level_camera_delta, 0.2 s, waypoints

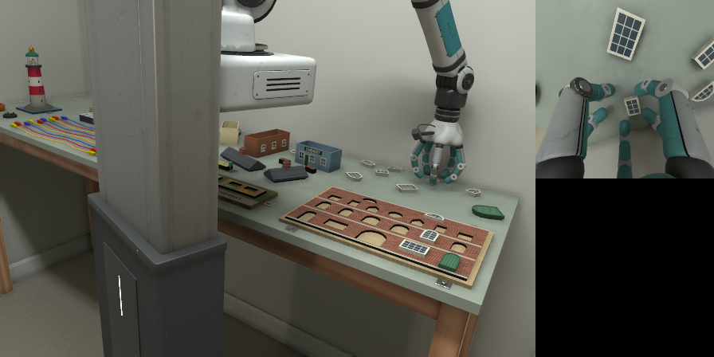R 472 358 1066, 0 100 0, 45 0 90, 57, tips 0 -36 146, 35 -11 146, 22 30 146, -21 30 147, -35 -11 147. Base. Camera 1244, 2 35 94, 100 -6 0

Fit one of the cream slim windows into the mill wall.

R503499510500487500493t500504500i498501500m498497500r502498500l504501500 B500500500
